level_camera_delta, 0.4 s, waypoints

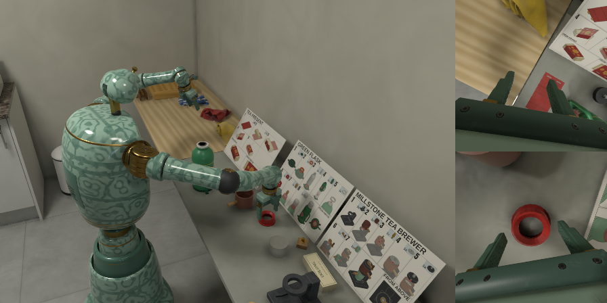R 193 1099 1296, 0 100 0, 80 0 60, 90. L -178 835 1877, 28 93 24, 64 0 -76, 58. Base. Camera 1908, 1 51 86, 100 -1 0

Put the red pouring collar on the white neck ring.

R500527500500500500500 L499500499 B500501500
